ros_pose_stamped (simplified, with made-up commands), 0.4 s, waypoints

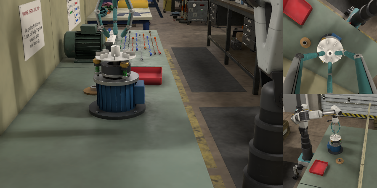R 499 -170 268, 0 0 -100, -4 100 0, 40, tips 0 -26 199, 23 13 200, -23 13 200. Base. Camera 429 1028 466, -1 -95 -32, -100 1 -1
pose: {position: {x: 0.4987, y: -0.1699, z: 0.2681}, orientation: {x: -0.019, y: 1.000, z: -0.001, w: 0.000}}
gripper: {position: 0.0401}
thumb: {thumb_x: 0.0000, thumb_y: -0.0262, thumb_z: 0.1993}
index: {index_x: 0.0232, index_y: 0.0131, index_z: 0.1998}
middle: {middle_x: -0.0232, middle_y: 0.0131, middle_z: 0.1998}
base: {forward: 0.0000, left: 0.0000, turn_left: 0.000}

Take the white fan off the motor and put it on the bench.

pose: {position: {x: 0.4989, y: -0.1687, z: 0.2681}, orientation: {x: -0.019, y: 1.000, z: -0.001, w: 0.000}}
gripper: {position: 0.0402}
thumb: {thumb_x: 0.0000, thumb_y: -0.0274, thumb_z: 0.1998}
index: {index_x: 0.0231, index_y: 0.0136, index_z: 0.1994}
middle: {middle_x: -0.0231, middle_y: 0.0136, middle_z: 0.1994}
